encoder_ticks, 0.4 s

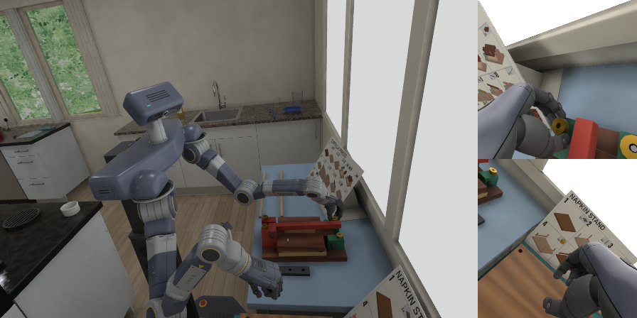R joints 73 45 -41 115 55 -105 -6, 414 -359 242, 0 0 -100, 99 17 0, 18, tips 15 24 125, 16 69 125, 7 44 74, -10 40 66, -22 39 59. L joints -17 54 -2 47 -30 -82 61, 673 117 100, 0 -1 -100, -73 -68 0, 21, tips 15 -31 125, 24 -67 126, 6 -67 125, -10 -40 65, -22 -39 59. Torso joints 658. Base. Camera 487 -847 887, -18 88 -43, 98 13 -13
2879,2563,1582,3359,2669,854,1976,18,15,24,125,16,69,125,7,44,74,-10,40,66,-22,39,59,1858,2657,2025,2583,1705,1118,2740,21,15,-31,125,24,-67,126,6,-67,125,-10,-40,65,-22,-39,59,658,0,0,2048

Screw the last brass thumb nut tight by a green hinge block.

2879,2563,1582,3361,2670,853,1977,18,15,23,125,16,69,125,7,44,74,-10,40,66,-21,39,59,1892,2602,2021,2680,1791,1181,2524,5,16,-37,123,23,-63,125,6,-63,124,-10,-40,63,-21,-40,56,658,0,0,2048
